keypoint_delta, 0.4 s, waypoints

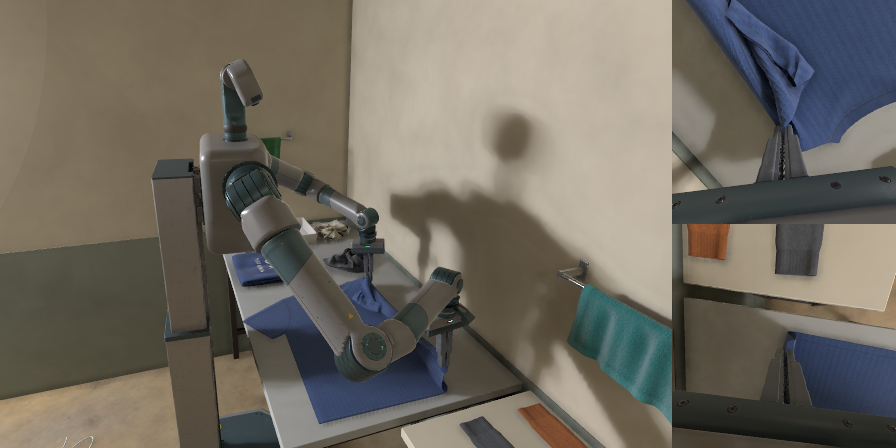R 322 807 1028, 9 100 3, -94 9 -34, 3. L 151 842 1588, 7 100 -1, -99 7 12, 3. Base. Camera 900, 1 36 93, 100 -2 0

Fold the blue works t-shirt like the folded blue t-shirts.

R452513487550485517544497515 L456499502537498489543488480
